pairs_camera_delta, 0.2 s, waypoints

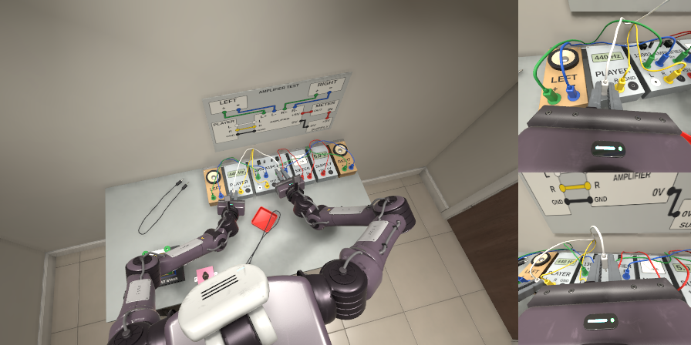R 87 -5 1238, -38 -63 68, 92 -35 18, 11. L -113 94 1300, 2 -55 84, 100 3 -1, 11. Base. Camera 2067, 0 -45 -89

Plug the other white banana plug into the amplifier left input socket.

R: position x=+0 y=+0 z=+0 grip=-10 | L: position x=+0 y=-1 z=-1 rotation rx=+0.2 ry=+0.0 rz=-0.1 grip=+16 | base forward=+0 left=+0 turn_left=+0.0
